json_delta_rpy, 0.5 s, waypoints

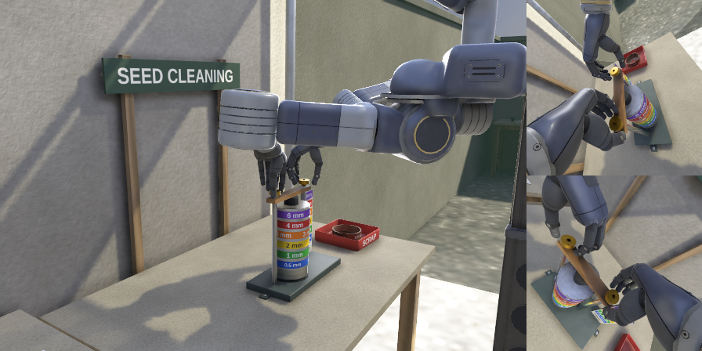R 461 -78 278, 0 -1 -100, 94 33 -1, 39, tips 15 20 125, 21 74 126, 4 73 126, -13 73 122, -28 76 110. L 463 69 278, 0 1 -100, -34 94 1, 39, tips 15 -20 124, 21 -74 126, 4 -73 125, -13 -74 122, -28 -76 110. Base. Camera -139 1008 561, 55 -81 -21, -83 -56 0

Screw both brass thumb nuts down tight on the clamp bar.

{"right": {"position": {"x": -0.2, "y": -0.5, "z": 0.5}, "rotation": {"roll": 0.4, "pitch": -0.3, "yaw": 42.0}, "thumb": {"thumb_x": 0.1, "thumb_y": -0.3, "thumb_z": 0.0}, "index": {"index_x": -0.6, "index_y": 0.5, "index_z": -0.1}, "middle": {"middle_x": 0.0, "middle_y": -0.6, "middle_z": -0.1}, "ring": {"ring_x": 0.0, "ring_y": 0.1, "ring_z": 0.0}, "little": {"little_x": 1.0, "little_y": -0.1, "little_z": 0.0}}, "left": {"position": {"x": -0.1, "y": -0.7, "z": -0.2}, "rotation": {"roll": -0.1, "pitch": 0.1, "yaw": 41.5}, "thumb": {"thumb_x": -0.1, "thumb_y": -0.3, "thumb_z": 0.0}, "index": {"index_x": 0.0, "index_y": 0.5, "index_z": 0.0}, "middle": {"middle_x": 0.0, "middle_y": -0.1, "middle_z": 0.0}, "ring": {"ring_x": 0.1, "ring_y": 0.5, "ring_z": -0.1}, "little": {"little_x": 0.1, "little_y": 0.2, "little_z": 0.0}}}
